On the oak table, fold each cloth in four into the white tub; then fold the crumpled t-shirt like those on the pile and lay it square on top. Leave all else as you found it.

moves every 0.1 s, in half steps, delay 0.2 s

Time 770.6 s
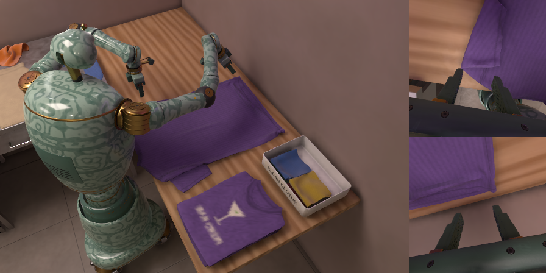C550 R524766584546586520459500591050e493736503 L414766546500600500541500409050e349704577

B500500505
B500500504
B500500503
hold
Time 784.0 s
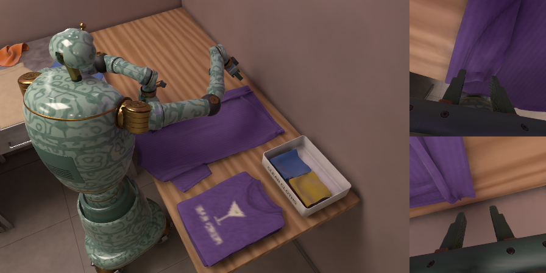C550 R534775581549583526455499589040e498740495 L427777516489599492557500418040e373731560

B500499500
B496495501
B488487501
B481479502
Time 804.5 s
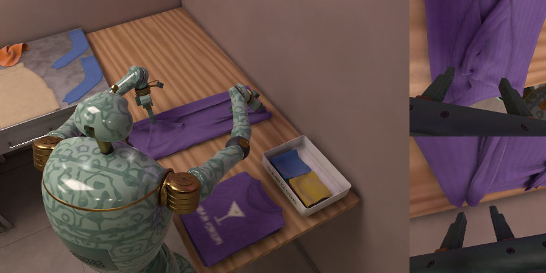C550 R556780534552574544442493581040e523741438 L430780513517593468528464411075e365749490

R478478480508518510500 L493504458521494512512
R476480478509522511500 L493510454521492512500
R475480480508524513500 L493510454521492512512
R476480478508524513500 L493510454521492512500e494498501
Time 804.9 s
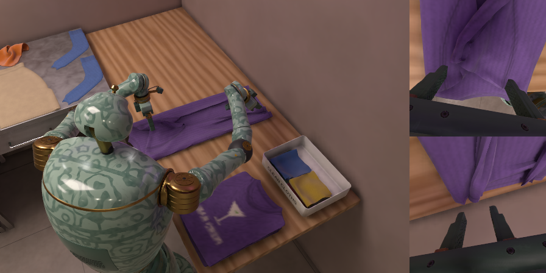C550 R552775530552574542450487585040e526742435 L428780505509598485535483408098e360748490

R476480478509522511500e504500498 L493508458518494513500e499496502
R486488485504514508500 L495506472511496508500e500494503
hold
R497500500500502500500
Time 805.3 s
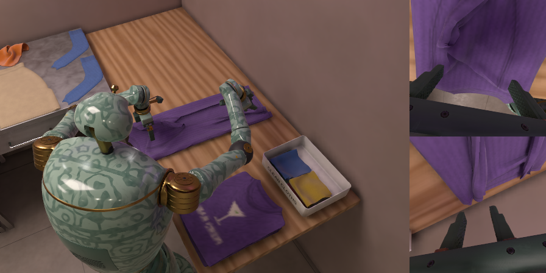C550 R547771526552576538465478591040e526743434 L427782496501600500541499409110e358748491

hold
R498498499500500500500
R501498498
hold
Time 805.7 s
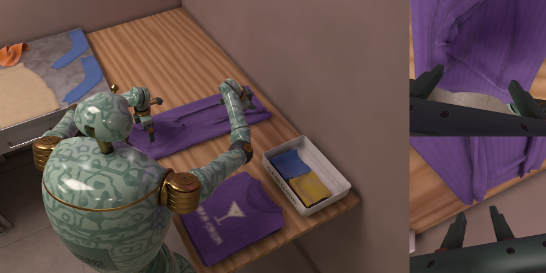C550 R546771526553576537467478592040e526743435 L427782496500600500542500409110e358747491

L498508499
L498524496
L496536495
L495540494
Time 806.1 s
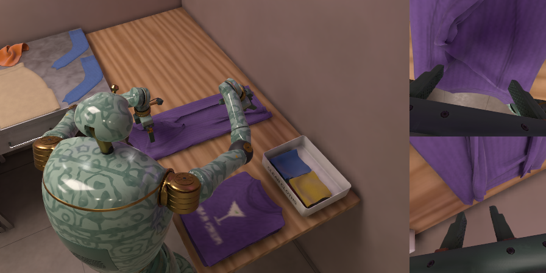C550 R547771526552577537467478592040e526743435 L427783496500600500542500409110e358747491

L493540495
L495540494e496540478
L496532495
hold
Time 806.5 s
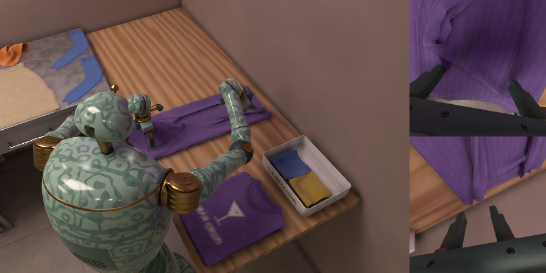C550 R547771526552577537467478592040e526743435 L426792495500600500542500409110e356754488

hold
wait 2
L500502500
L500504500
hold
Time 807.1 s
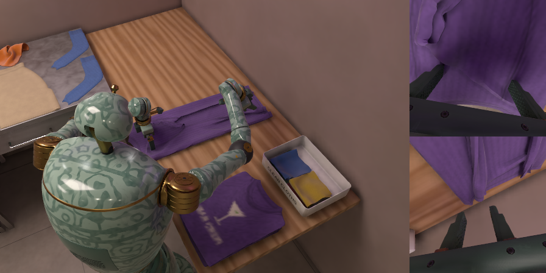C550 R547771526552577537467478592040e526743435 L426795494500600500542500409110e356758485

hold
hold
L498504499
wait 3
L492504497
L486504492
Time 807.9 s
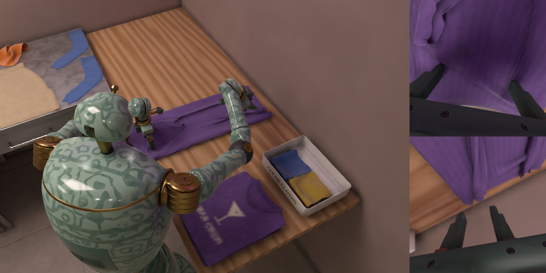C550 R547771526552577537467478592040e526743435 L426795494500600501541500409110e356758485

L481504489
L481504489
L481504489
L481504489
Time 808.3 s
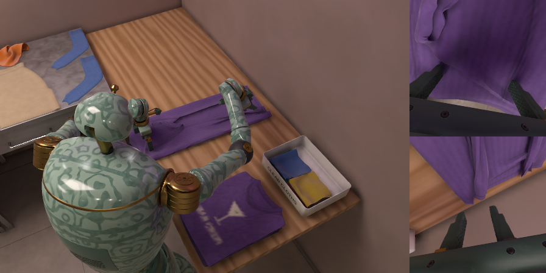C550 R547771526552577537467478592040e526743435 L423795493501600501542500409110e354758485

L481504489
L481504489
L481504489
L481504489
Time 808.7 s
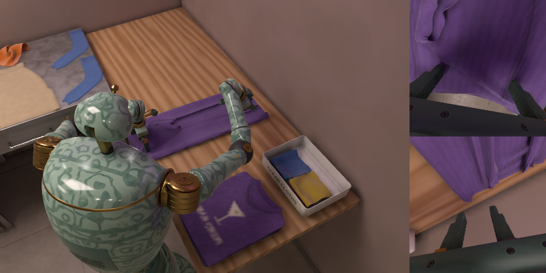C550 R547771526552577537467478592040e526743435 L420795492501600501542500409110e350758484

L486504492
hold
hold
hold
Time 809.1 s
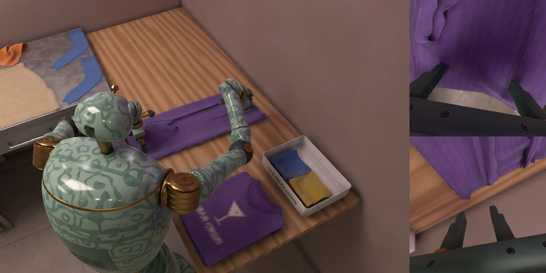C550 R547771526552577537467478592040e526743435 L417795490501600501542501409110e347758484

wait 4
R488496504509510509500 L498480499
R476494510518520520500 L498458499
R472492512520522524500 L499444502e504458522
R472494512521522522500 L501444506500500500494e505460521
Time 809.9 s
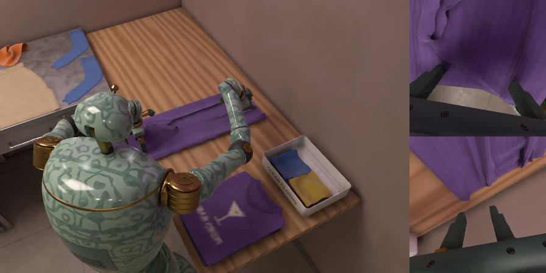C550 R545771526551577538472473592040e526743435 L417792490500600501542500409110e347756485

R467494516521522522500 L510456524503494495500e505474513
R462494520521522522503 L517470546509488491490e507492505
R459494520519522521500 L518478559511484488500e509504501
R459496520519522521500 L519478560512484486494e510508500
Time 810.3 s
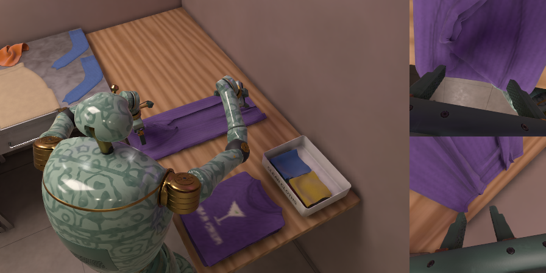C550 R539770530544579542493456590043e523744437 L418783494503600502544501410098e347749489

R459496520519522521500 L519478560512484486500e511508498
R459494520519522521500 L519476560512484486494e514506498
R459494520519522521500 L518478559514486488500e516508499
R459494520519522521500 L519478560514486488494e517510500
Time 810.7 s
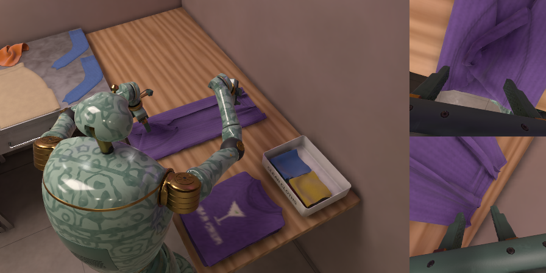C550 R531769534540579546513446583043e519745439 L422779505510599510553503415092e350749489

R458494522519520521500 L519478560512484486500e520510499
R461494521519520521500 L519478560514484488496
R467500516516524523500 L520488555512488489500
R472504512512524525500 L520496551511490491496
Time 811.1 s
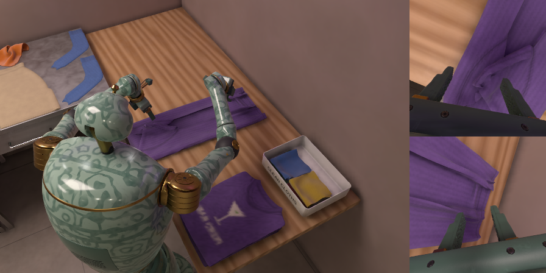C550 R522768538535579551534439571043e514746442 L426774518517597519563504422080e353751489

R476508510510524527500 L522502549509490491500
R476508510510524527500 L524502549509488491496
R478508511510526527500 L524502549510488490500
R475506512510524527500 L524500549510490490496
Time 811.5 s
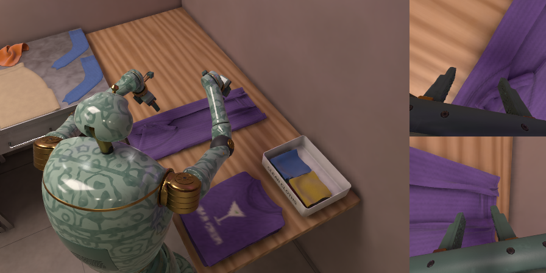C550 R516769541530579553557441557043e509747444 L430773529521594527569505428072e359753488

R476506510509524526500 L522502549510490492500
R476506510509524526500 L523500550510490492496
R478506511510526527500 L523500550510490490500
R475506512510526527500 L522500549510490490496
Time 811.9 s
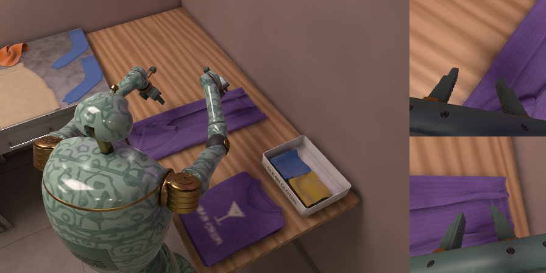C550 R511771544523581553579452539043e505747446 L435774541524590535576505435060e364753488

R476506513510524527500 L522500549511490491500
R476508513510524527500 L522500549511490491496
R478508511510524527500 L523502550509490491500
R476506510510524527500 L522500549509488491496
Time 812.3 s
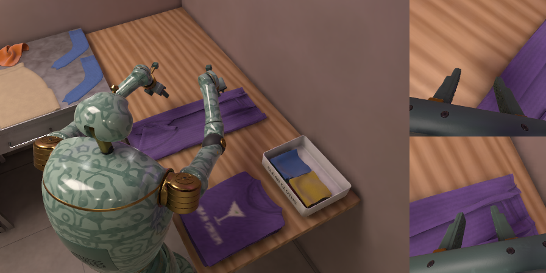C550 R506772547517581556592467519043e501747447 L440774552527586542581503441052e370752489

R475506512510526527500 L524498549510488490500
R476506513509526526500 L522500549511490491496
R476504513510524527500 L522500549510490492500
R479504509510522524500 L519500545509490491500
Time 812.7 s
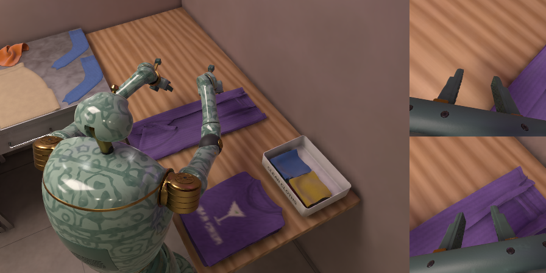C550 R502774549513580558599483502043e498749448 L444775561529583548585501447048e376749489

R487502505506514516500 L512498528506494495500
hold
L500498500503500500500
hold
